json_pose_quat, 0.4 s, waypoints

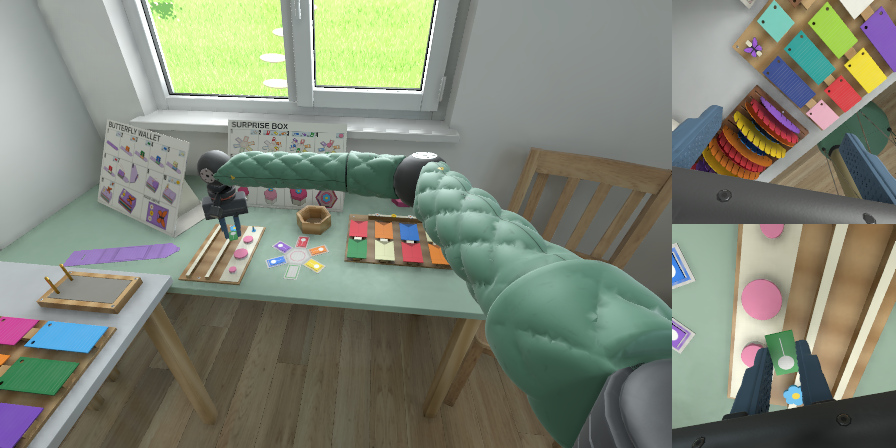R 899 -61 62, 0 0 -100, 13 99 0, 23. L 434 612 378, 0 0 -100, 0 -100 0, 110. Head -25 37. Camera 139 -32 625, 72 -34 -60, -43 -90 1
{"right": {"position": [0.899, -0.061, 0.062], "rotation": [0.001, 0.065, 0.998, -0.002], "gripper": 0.023}, "left": {"position": [0.434, 0.612, 0.378], "rotation": [0.000, 1.000, 0.000, -0.001], "gripper": 0.110}, "head": [-0.441, 0.642]}

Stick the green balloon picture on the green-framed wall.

{"right": {"position": [0.856, -0.094, 0.063], "rotation": [-0.001, -0.289, 0.957, 0.000], "gripper": 0.017}}
